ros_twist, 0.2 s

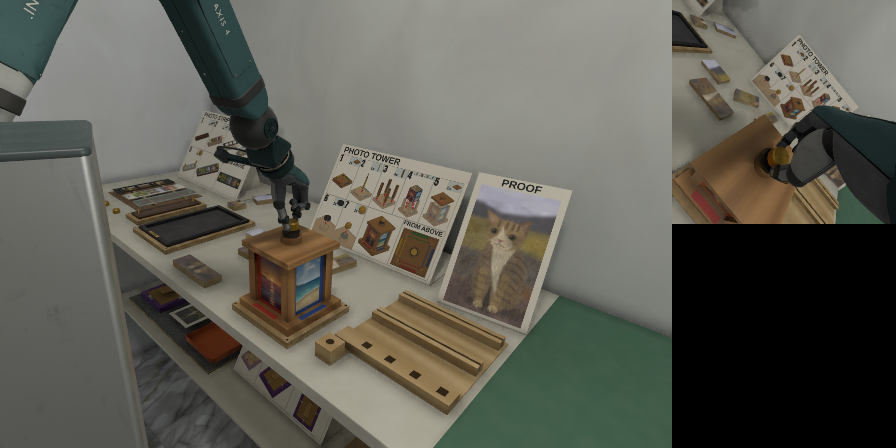R 313 -427 208, -2 -1 -100, 51 -86 0, 12, tips 9 27 124, 18 64 126, 6 44 74. Base. Camera -406 -129 535, 80 -45 -39, -47 -88 5

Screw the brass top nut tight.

twist: {linear: {x: 0.000, y: 0.000, z: 0.000}, angular: {x: 0.00, y: 0.00, z: 0.00}}
gripper: {position: 0.015}
thumb: {thumb_x: -0.012, thumb_y: -0.075, thumb_z: 0.014}
index: {index_x: -0.013, index_y: 0.073, index_z: 0.016}
middle: {middle_x: 0.000, middle_y: 0.000, middle_z: 0.000}
cmd_vel: {linear: {x: 0.000, y: 0.000}, angular: {z: 0.00}}
